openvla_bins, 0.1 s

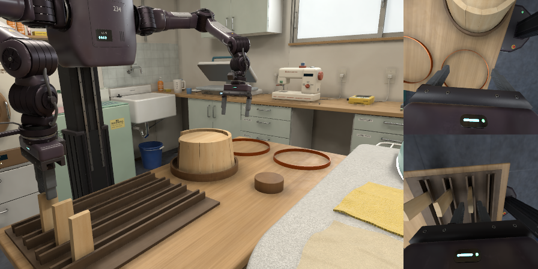R -344 124 629, -5 94 33, -76 -25 60, 30. L 143 -92 1213, -9 99 8, -84 -12 53, 100. Base. Camera 401, -3 -97 -26

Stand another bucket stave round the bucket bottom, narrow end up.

128 128 128 128 128 128 5 128 128 128 128 128 128 233 128 128 128
